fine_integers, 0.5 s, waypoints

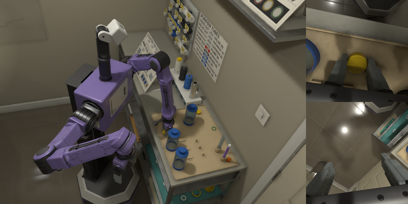R 380 -409 400, 0 0 -100, 0 100 0, 94. L 389 141 20, 0 0 -100, -64 77 0, 39. Base. Camera 644 -883 1366, -23 66 -72, 91 40 7
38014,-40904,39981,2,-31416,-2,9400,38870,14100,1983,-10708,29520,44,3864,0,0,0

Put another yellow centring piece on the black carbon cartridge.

37973,-40913,40030,-2,-31413,2,9400,37942,23371,7219,-10781,29475,34,2865,0,-1,1
